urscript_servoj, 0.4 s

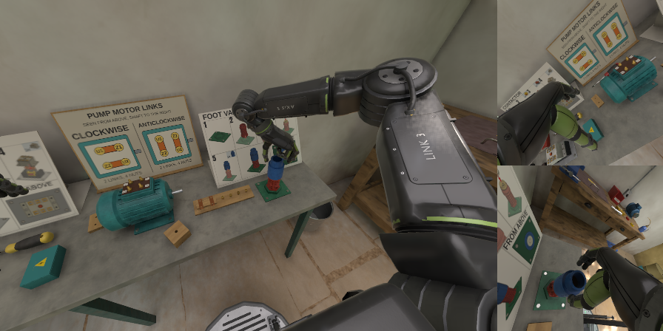R joints 115 29 -122 87 -82 108 -25, 489 -261 165, -1 -1 -100, -28 -96 1, 62, tips 14 8 124, 24 85 125, 7 85 125, -10 40 60, -22 39 55. L joints 4 100 18 121 89 -72 36, 407 371 260, 0 0 -100, -100 0 0, 96, tips 15 12 123, 21 -106 124, 4 -106 125, -13 -107 122, -28 -104 102. Torso joints 364. Base. Head -18 43. Camera 101 -25 539, 70 -23 -68, -31 -95 0
servoj([2.0104, 0.4995, -2.1238, 1.5216, -1.4246, 1.8863, -0.4340]) # right
rq_move(90) # right
set_thumb([0.014, 0.008, 0.124]) # right
set_index([0.024, 0.085, 0.125]) # right
set_middle([0.007, 0.085, 0.125]) # right
set_ring([-0.010, 0.040, 0.060]) # right
set_little([-0.022, 0.039, 0.055]) # right
servoj([0.0620, 1.7517, 0.3088, 2.1076, 1.5577, -1.2518, 0.6204]) # left
rq_move(0) # left
set_thumb([0.015, 0.012, 0.123]) # left
set_index([0.021, -0.106, 0.124]) # left
set_middle([0.004, -0.106, 0.125]) # left
set_ring([-0.013, -0.107, 0.122]) # left
set_little([-0.028, -0.104, 0.102]) # left
set_torso([0.364])
set_base([0.000, 0.000, 0.0000])
set_head([-0.3183, 0.7439])

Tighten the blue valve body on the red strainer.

servoj([2.0866, 0.5242, -2.1254, 1.5519, -1.4055, 1.9112, -0.4878]) # right
rq_move(56) # right
set_thumb([0.015, 0.001, 0.124]) # right
set_index([0.024, 0.091, 0.125]) # right
set_middle([0.007, 0.091, 0.125]) # right
set_ring([-0.010, 0.040, 0.065]) # right
set_little([-0.021, 0.039, 0.059]) # right
servoj([0.0650, 1.7496, 0.3086, 2.1089, 1.5573, -1.2547, 0.6206]) # left
set_base([0.000, 0.000, 0.0002])
set_head([-0.3160, 0.7441])
